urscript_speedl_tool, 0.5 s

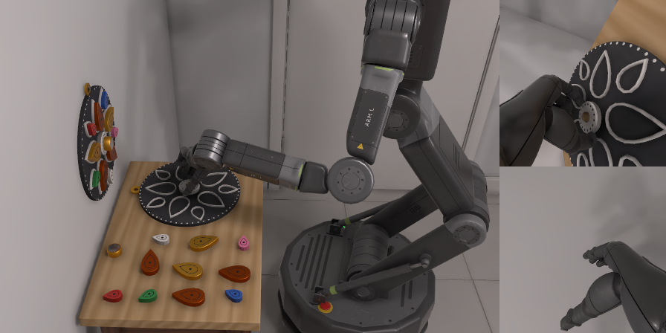R -151 373 1487, -80 19 -56, -59 -11 80, 96, tips 15 -12 123, 21 106 124, 4 106 125, -13 107 122, -28 104 102. L -153 899 1098, -44 90 0, -1 0 -100, 31, tips 12 -14 124, 15 -77 126, 7 -44 66, -10 -42 59, -21 -41 53. Base. Camera 1685, 0 61 79, 100 0 0

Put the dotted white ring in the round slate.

speedl(in_tool([0.000, 0.000, 0.001, 0.00, 0.00, 0.00]), a=5) # right
rq_move(0) # right
set_thumb([0.000, 0.000, 0.000]) # right
set_index([0.000, 0.000, 0.000]) # right
set_middle([0.000, 0.000, 0.000]) # right
set_ring([0.000, 0.000, 0.000]) # right
set_little([0.000, 0.000, 0.000]) # right
speedl(in_tool([-0.005, -0.001, -0.009, 0.00, 0.00, 0.00]), a=5) # left
rq_move(157) # left
set_thumb([-0.005, 0.015, 0.000]) # left
set_index([0.000, -0.016, 0.000]) # left
set_middle([0.000, 0.000, 0.000]) # left
set_ring([0.000, 0.000, 0.000]) # left
set_little([0.000, 0.000, 0.000]) # left
set_base([0.000, 0.000, 0.000])
